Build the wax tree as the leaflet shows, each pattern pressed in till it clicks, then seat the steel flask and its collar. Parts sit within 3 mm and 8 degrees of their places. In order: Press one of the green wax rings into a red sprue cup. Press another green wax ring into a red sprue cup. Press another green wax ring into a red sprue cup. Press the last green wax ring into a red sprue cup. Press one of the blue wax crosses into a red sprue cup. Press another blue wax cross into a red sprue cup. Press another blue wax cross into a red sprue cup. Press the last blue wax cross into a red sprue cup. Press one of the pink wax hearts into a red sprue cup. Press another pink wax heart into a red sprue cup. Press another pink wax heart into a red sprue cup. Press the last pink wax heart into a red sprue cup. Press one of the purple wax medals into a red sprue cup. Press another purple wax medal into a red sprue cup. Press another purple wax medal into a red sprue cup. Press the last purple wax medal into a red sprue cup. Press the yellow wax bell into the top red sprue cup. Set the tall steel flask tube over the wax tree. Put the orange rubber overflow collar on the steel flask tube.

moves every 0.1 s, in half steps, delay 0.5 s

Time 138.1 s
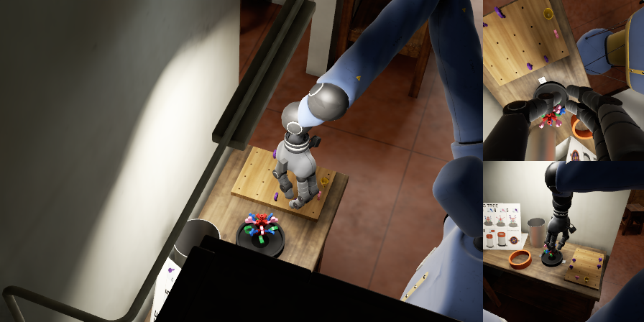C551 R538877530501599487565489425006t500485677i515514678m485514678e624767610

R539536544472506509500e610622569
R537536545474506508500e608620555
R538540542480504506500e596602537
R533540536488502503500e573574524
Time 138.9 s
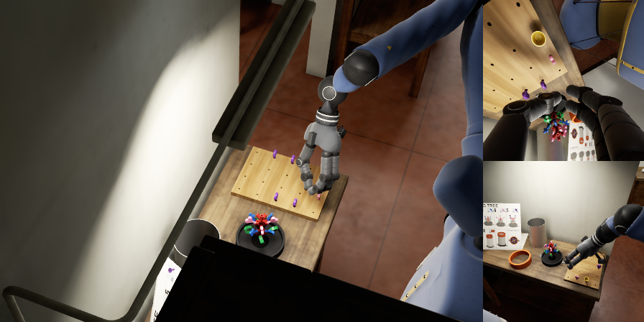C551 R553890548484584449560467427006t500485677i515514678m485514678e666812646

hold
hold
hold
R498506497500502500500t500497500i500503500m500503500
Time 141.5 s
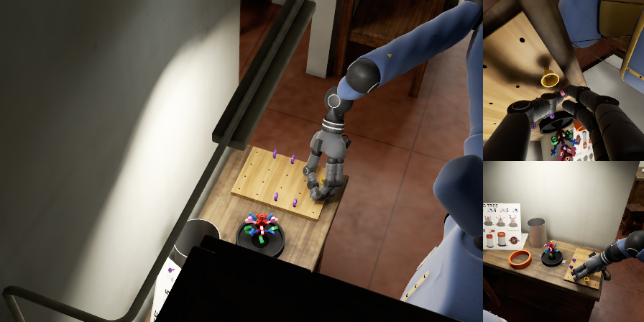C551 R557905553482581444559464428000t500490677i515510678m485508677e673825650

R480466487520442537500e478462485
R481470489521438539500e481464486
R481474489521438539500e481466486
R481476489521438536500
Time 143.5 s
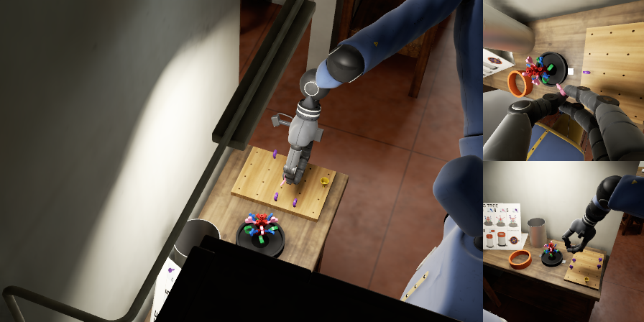C551 R536877545482591464527540587000t500493675i515510677m485502675e649786632

R470510484520434520500e460474469
R465514480517446515500e457476468
R462520475513460513500t500521489i500476488
R471524474507476507500
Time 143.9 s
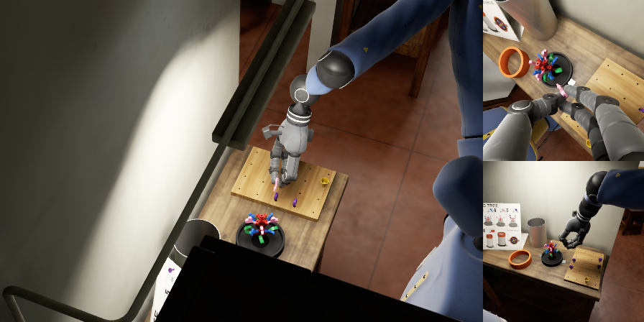C551 R530878542482594470474525593000t500493675i515510677m485502675e641778625

R485522477
R494518480501498502500
R501512483
R501506487
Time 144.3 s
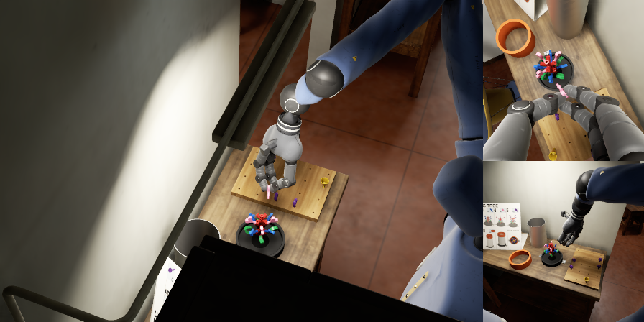C551 R523880539482595475432507573000t500493675i515510677m485502675e632773618

R502504492
R501502494
R501502494
R501500494
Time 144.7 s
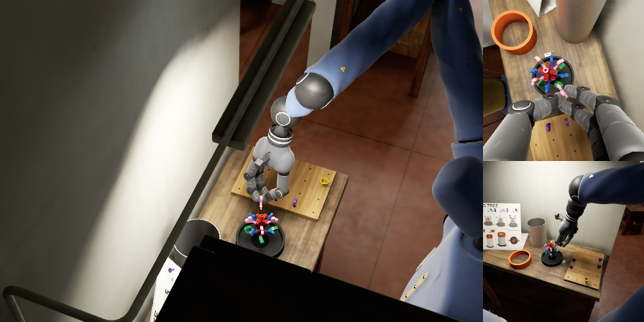C551 R519886535482595476424502565000t500493675i515509678m485502675e624772615

hold
hold
hold
hold
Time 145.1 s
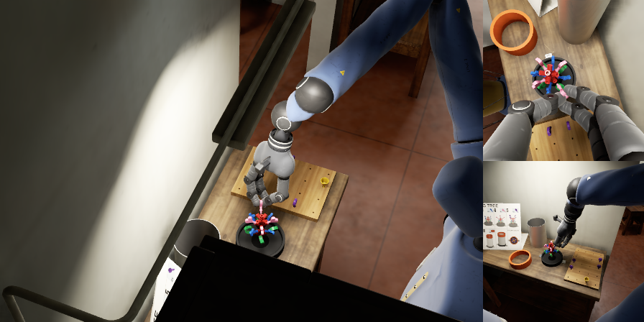C551 R519887533482595476424502565000t500493675i515509678m485502675e623773615

hold
R502498496501502502500
R503500493502504503500i500475487m500486493
R503502491
R502504489
R501506487
R501508487
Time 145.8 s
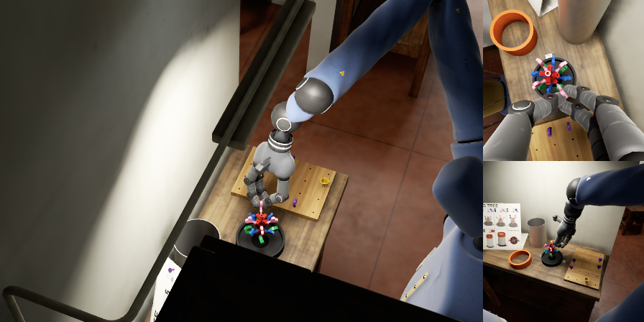C551 R519887533482595476424502565000t500493675i515509678m485502675e623773615

R501504490
R501500494501500502500
hold
R501496497
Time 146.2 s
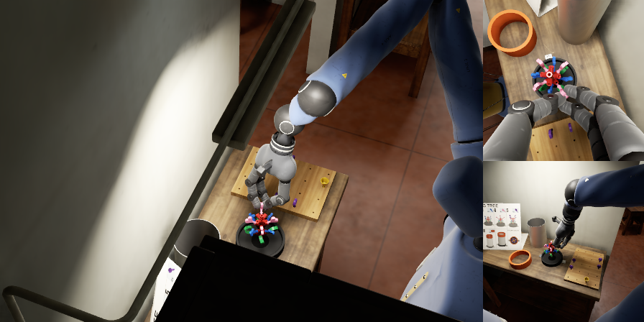C551 R519888532480595477425500567000t500493675i515509677m485502675e622772614

R501498497
R502502492
R501506487e492498496
R500508486
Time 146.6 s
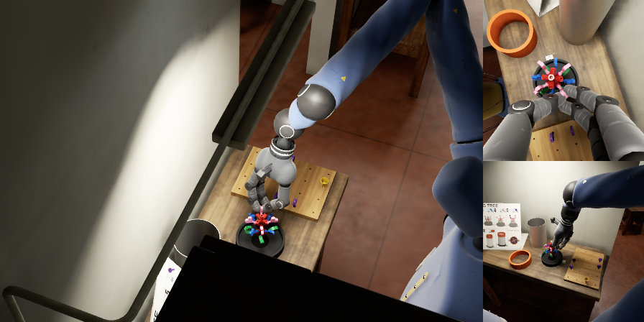C551 R519890530480595478425500567000t500493675i515509677m485502675e621773614

R501510483
R501510483
Rt500522487i500478490
R502504492
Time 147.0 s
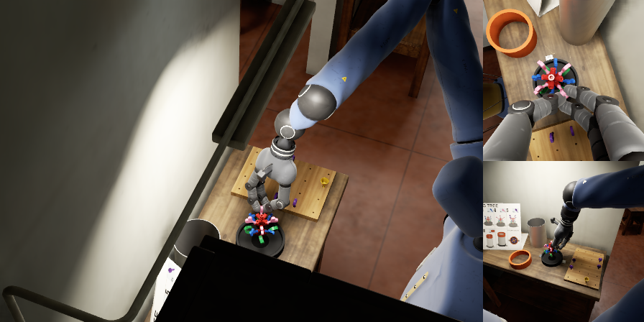C551 R519890530479595478426499567000t500493675i515509677m485502675e621773614

R501500497
R500498500
R500496500
hold
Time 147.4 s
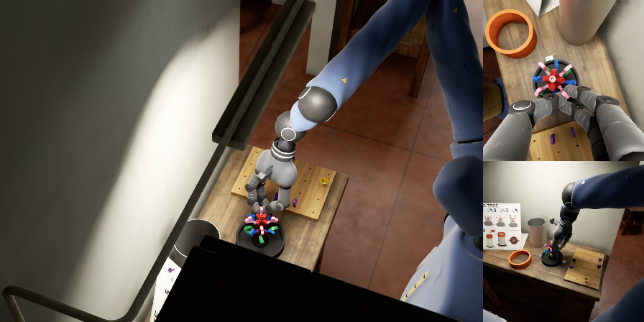C551 R519890529479595478426499567000t500495674i515510678m485502675e620772613

hold
Rt500512494i500488495m500492496
Rt500501500i500499500m500499500
Rt500499500i500501500m500501500
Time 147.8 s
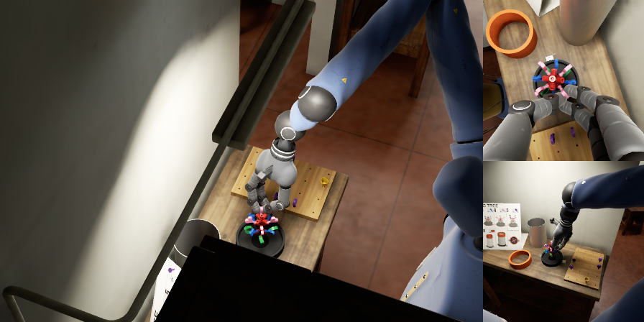C551 R519890529479595478426499567000t500494674i515510678m485503675e621772613

Rt500498500i500503500m500503500
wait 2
Rt500499499
hold
R501492502
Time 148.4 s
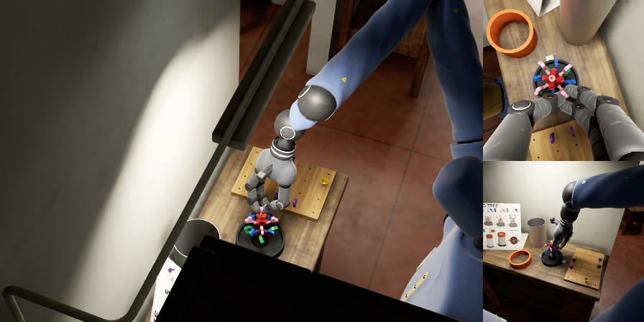C551 R519890530479595478425499567000t500492675i515511678m485504676e621772613

R501482509i500500499
R503470522
R505460537502500499500
R512462552507502496500t500499501i500499500m500503501
R522474559515506490500t500497502i500499501m500505502e528468477
R531490568528510484500m500505502
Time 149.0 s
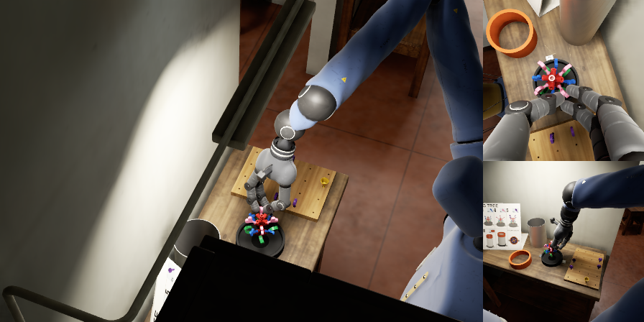C551 R519889530479595478425499567000t500490674i515514678m485506675e621772614

R536504572537512480500t500497501m500504501
R538516576545514477500m500503501e456466445
R540524579547516476500e440472441
R541528581548516478500
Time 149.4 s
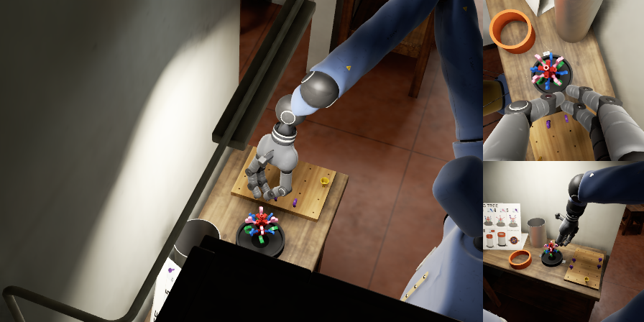C551 R520883538480596479426499567000t500490674i515513677m485506676e628771615

R542528578549516480500
R541528573547514481500e424470414
R537526571541512482500e430472412
R532526563533508488500e448484439
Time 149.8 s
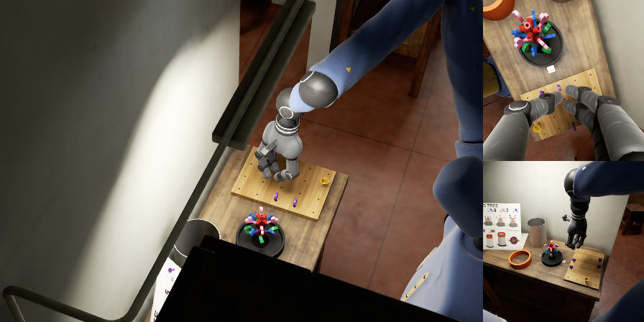C551 R528883554492600503431492572003t500487676i515513678m485511677e627762605

R530526552522504493500e468502478
R521526536e482512505
R512524518
R504516502
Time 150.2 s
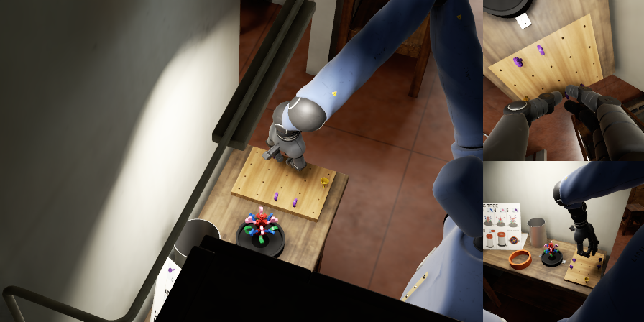C551 R537890572508594534437478575003t500486676i515512678m485512678e614756590

R501506497
hold
hold
hold
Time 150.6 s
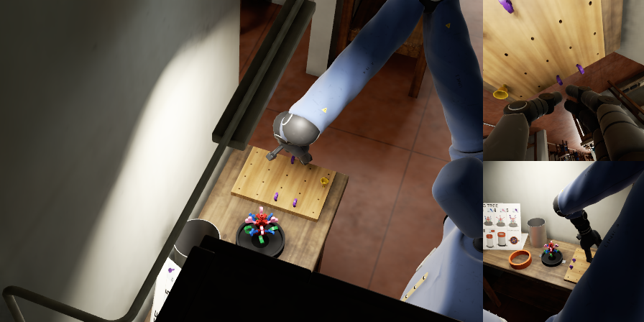C551 R543895584515587547438471573003t500486676i515512678m485512678e608754584

hold
hold
R502506499t500495500i500505500m500505500
R504516499
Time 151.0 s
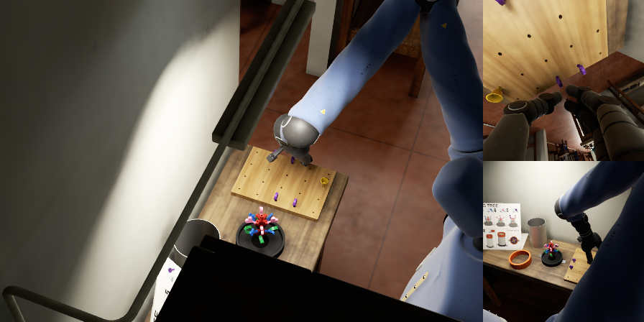C551 R543898585515587548438470573003t500486676i515512678m485512678e607755585

R504524499i500504500
R504524499
R502522499
R501518497
R501510497
hold
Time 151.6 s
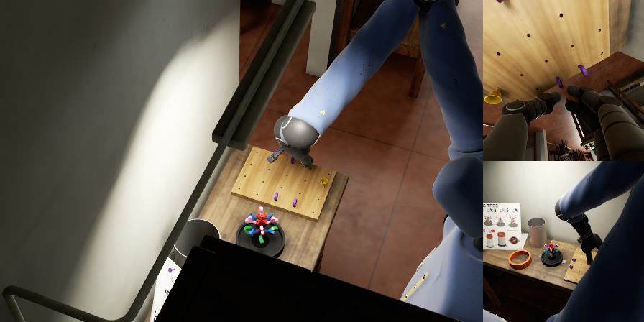C551 R543900586515587548438470573010t500483676i515515678m485515678e606756586

hold
hold
Rt500504500i500494500m500495500
hold
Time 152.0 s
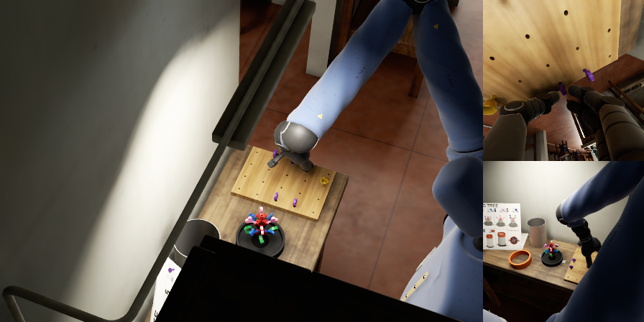C551 R544905586515587548438471573013t500482676i515517678m485517678e602759587

hold
Rt500504500i500494499m500495500
Rt500504501i500495500m500495500
Rm500495500
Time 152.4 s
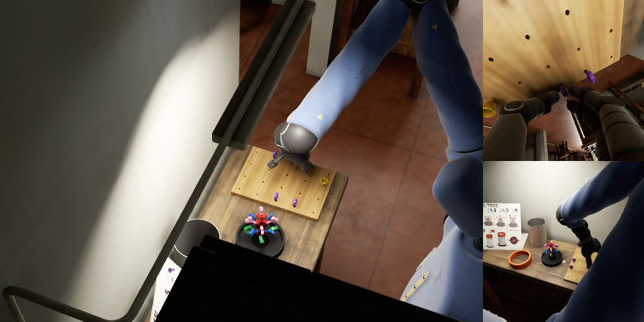C551 R544906586515587548438470573013t500482676i515517678m485517678e602759588

R501490497t500504500i500499500
R501478497t500505497i500495497m500497498
R500462493t500515492i500487494m500490495e520482487
R500446488t500523487i500479490m500483491
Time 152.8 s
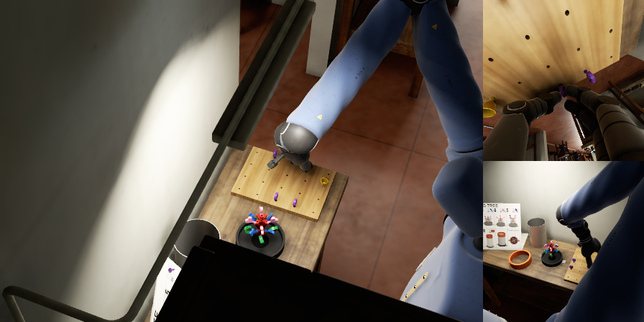C551 R544906586515587548438470573003t500486676i515511678m485512678e602759588

R495440474498504504500t500524486i500478488m500483491
R491442458491512511500i500477488m500485492
R489450443482522519500
R486456435473534525500t500522488
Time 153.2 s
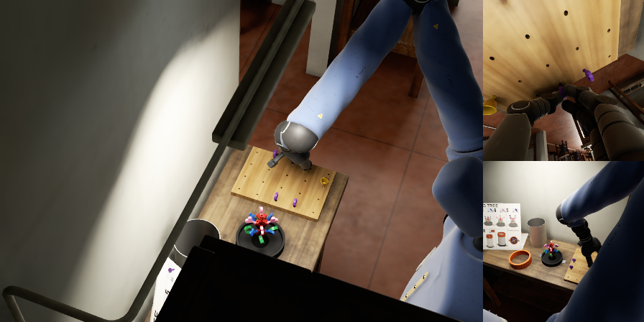C551 R544904586515587548438470573000t500489677i515509678m485507678e603758587

R484462429468540528500e569518565
R483464427464542529500e567528573
R483464423462544525500e558554598
R483464423459546522500e545580616
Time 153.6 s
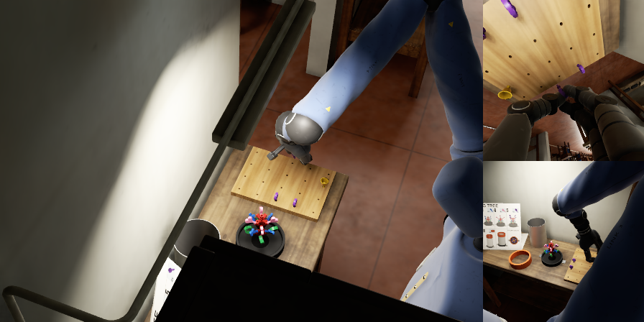C551 R543892581513588545442470576000t500493674i515508678m485502675e611753584

R483470427457546519500e541580605
R484470424455546515500e541574591
R483474420456542513500e532570577
R483482420459540510500e521570568
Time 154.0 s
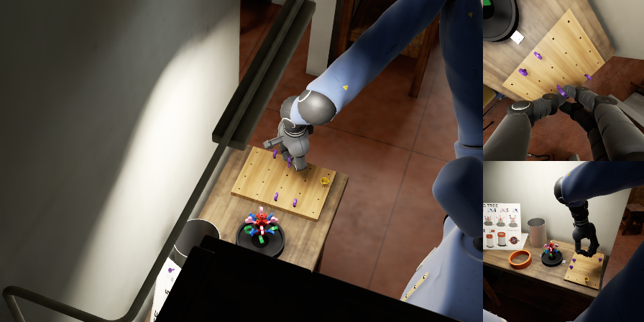C551 R539884566504597523470479593000t500493675i515508678m485502675e625755595

R481494424467530505500e500556550
R482504428478518503500e480538528
R481514443487510502500e472522512
R485520462494504502500e473516506
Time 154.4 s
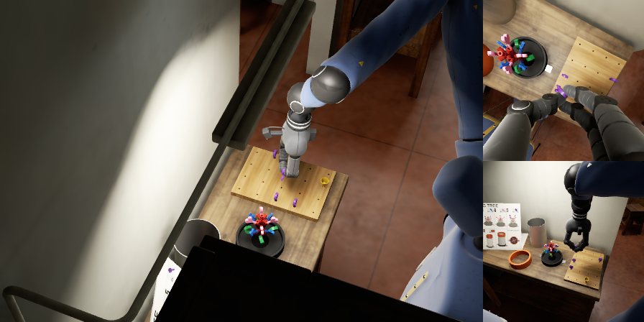C551 R535878550492600494504506600000t500493675i515508678m485502675e633769615

R488518479
R491512487
R493506490
R497504492t500521489i500476488
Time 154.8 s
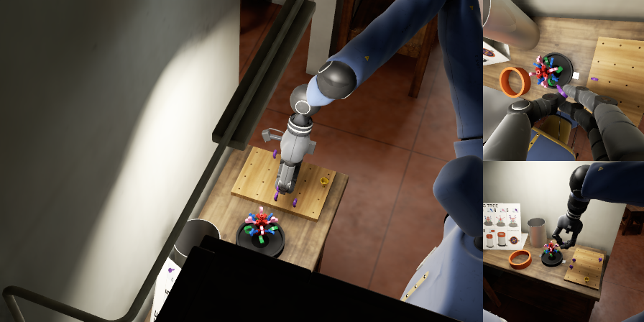C551 R531876534485596476525528593000t500493675i515508678m485502675e632778623

R498504494
R498502494
hold
hold
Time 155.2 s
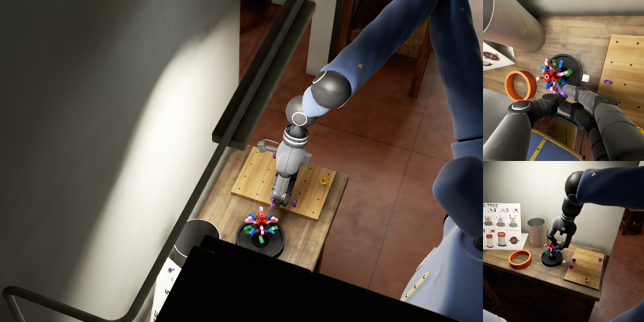C551 R528880529484595473526530592000t500493675i515508678m485502675e627779622

hold
hold
hold
hold
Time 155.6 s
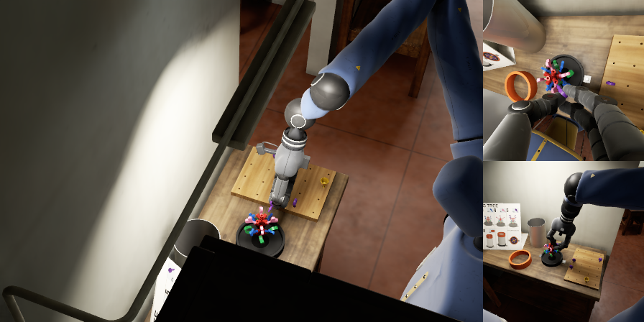C551 R528881528484595473526530592000t500493675i515508678m485502675e625780622

R499498496506504501500
R498498494508508502500
R497500492
R497504492503502501500i500475487m500486493
R494506492
R493508490
R494504492
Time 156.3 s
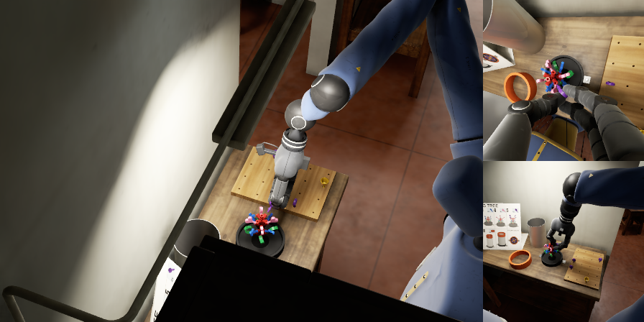C551 R527881527483595476528529592000t500493675i515508678m485502675e625779622

hold
hold
hold
R497502492
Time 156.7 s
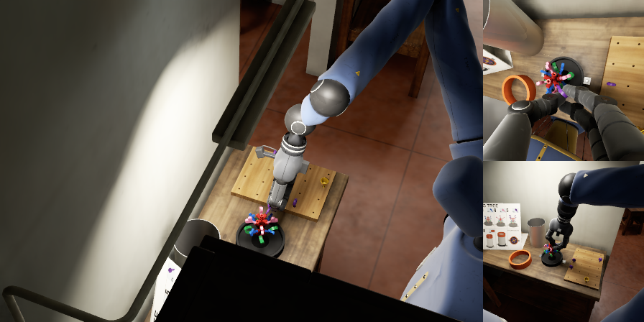C551 R526882526482596478529527592000t500493675i515507678m485502675e623778619

R492508488
R492508488
R492510488
R492508488
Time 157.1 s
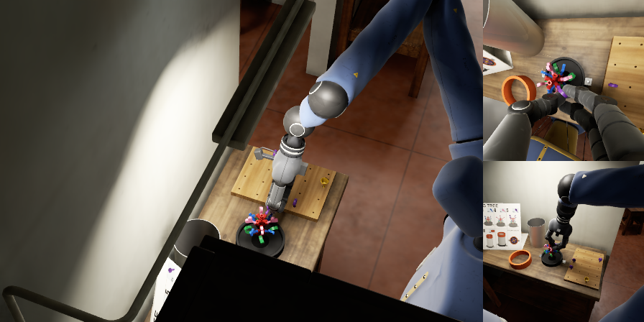C551 R526883526482596478529527592000t500493675i515507678m485502675e621778619

R493506490500500500500t500522487i500477489m500485492
R497504495
R499500498
R502498499
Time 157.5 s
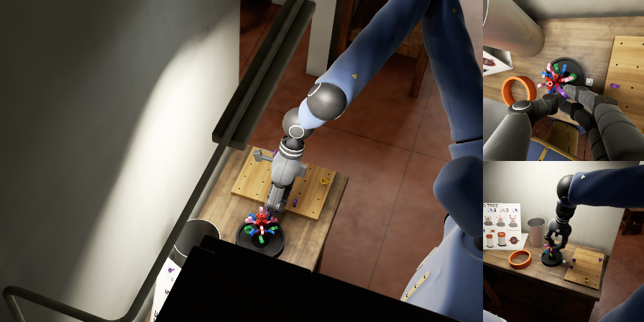C551 R525884525482596478529527592000t500494675i515508678m485502675e620778619

R503496501
hold
R502496499
hold
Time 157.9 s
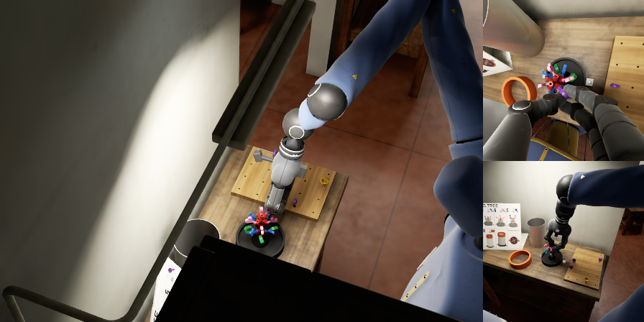C551 R525884525482596478530527592000t500494674i515508678m485502675e619778618

hold
Rt500512494i500488495m500492496
Rt500501500i500499500m500499500
Rt500499500i500501500m500501500
Rt500498500i500503500m500503500
Rt500497499i500504499m500504499
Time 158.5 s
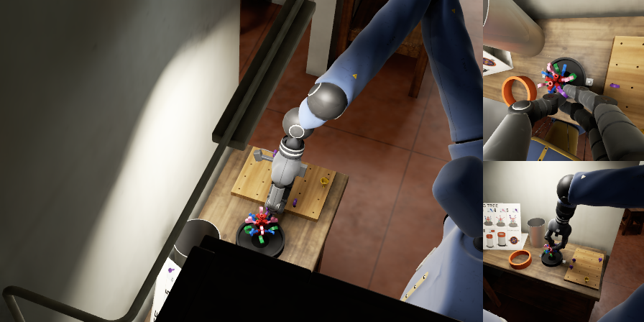C551 R525884525482596478529527592000t500494675i515508678m485502675e620778619

Rt500493500i500507500m500508501
Rt500491501i500507500m500509502
Rt500491501i500505500m500508502
Rt500497501i500501500m500506502
hold
